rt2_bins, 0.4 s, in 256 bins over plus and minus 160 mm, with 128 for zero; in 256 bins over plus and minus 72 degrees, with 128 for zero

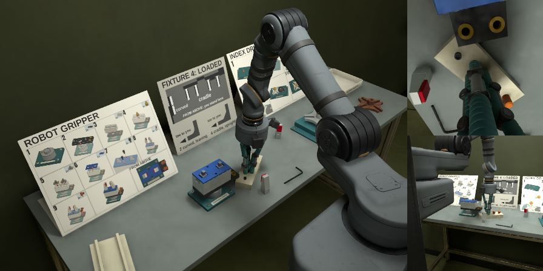R 537 -136 38, 1 0 -100, 87 49 0, 9. Base. Camera -95 592 884, 61 -52 -59, -65 -76 -1

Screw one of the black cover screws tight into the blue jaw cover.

0 128 143 183 128 128 132 255 128 128 128
